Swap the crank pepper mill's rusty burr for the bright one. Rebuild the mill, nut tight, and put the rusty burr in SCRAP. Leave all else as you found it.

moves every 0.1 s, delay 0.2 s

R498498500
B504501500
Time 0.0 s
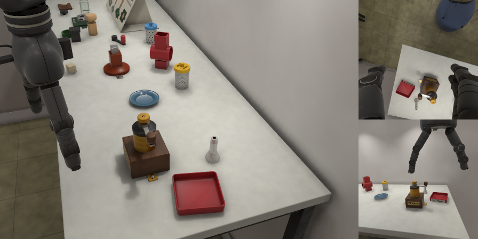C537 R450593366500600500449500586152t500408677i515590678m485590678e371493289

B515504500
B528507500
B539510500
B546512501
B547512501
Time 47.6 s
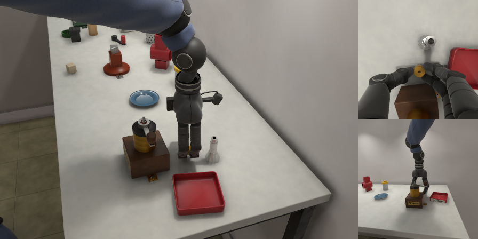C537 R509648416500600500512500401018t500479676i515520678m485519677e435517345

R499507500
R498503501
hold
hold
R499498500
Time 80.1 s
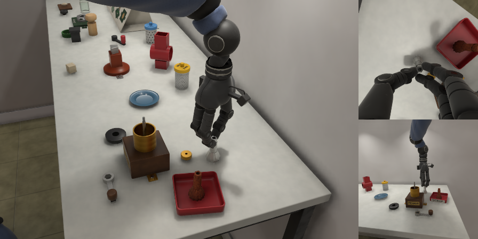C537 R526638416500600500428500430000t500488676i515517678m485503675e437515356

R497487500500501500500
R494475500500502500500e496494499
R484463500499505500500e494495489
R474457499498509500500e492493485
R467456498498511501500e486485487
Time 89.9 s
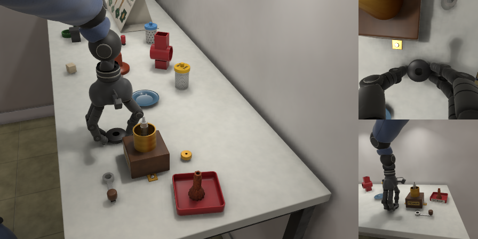C537 R461651436500600500406500467053t500461677i515538678m485537678e432513344

Rt500521494i500484496m500484496
Rt500518495i500486497m500486497
Rt500517496
Rt500515496i500487497m500487497
Rt500514497i500488498m500488498
R498496501t500513497m500489498
R499486500i500489498
R500474499
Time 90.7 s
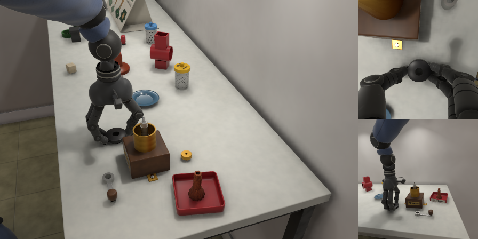C537 R461651436500600500406500467050t500463676i515537678m485536678e432513344

R502460497t500513497m500490498
R504451495t500512497i500490498e483485486
R509448490500501500500
R515451485
R520455480
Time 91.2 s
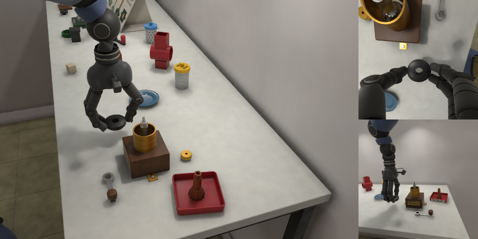C537 R462636434501600500406501467050t500463676i515537678m485536678e425506339

R524461475499501500500
R529469471499502500500
R531477469e495501488
R528488471
R523498476
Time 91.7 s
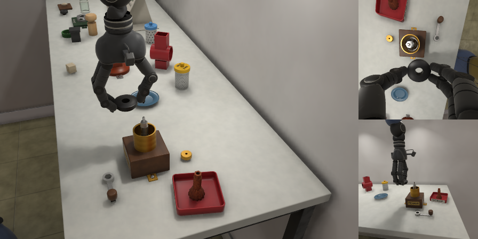C537 R473614422500600501405500469050t500463676i515537678m485536678e416500331

R513507486
R504512495
R499511500
R499506501
R499502500500501499500
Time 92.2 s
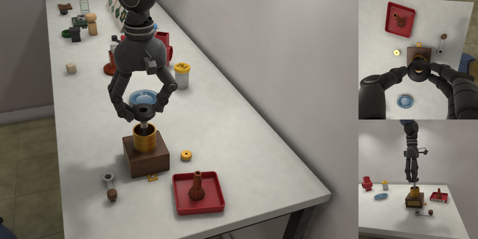C537 R484615412500600500405500470050t500463676i515537678m485536678e416502328

R498501500
hold
hold
hold
R499499500
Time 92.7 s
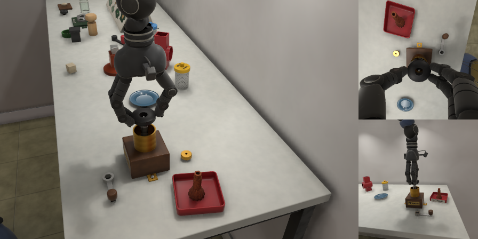C537 R484617412500600500404500471050t500463676i515537678m485536678e417503327

R499501499
R499503499
R498504500
R498504501
R499504501
R499503500
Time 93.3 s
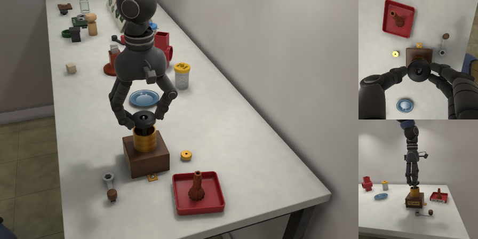C537 R483619412500600500404500470050t500463676i515537678m485536678e417504327

R499502500
R499501501
hold
R498499501
R497498500
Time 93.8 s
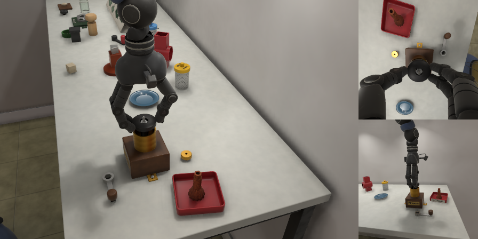C537 R484622412500600500404500470050t500463676i515537678m485536678e418505327

R497498499
R499499498
R500499499
R500499501
R500500501
